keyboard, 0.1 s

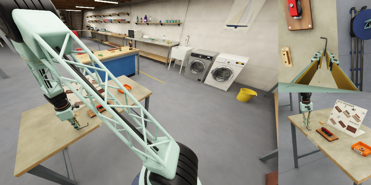R -535 722 457, 0 100 0, 49 0 -87, 14. Base. Camera 769, 0 61 79, 100 0 0

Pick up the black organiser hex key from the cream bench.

> a1 f2 s1
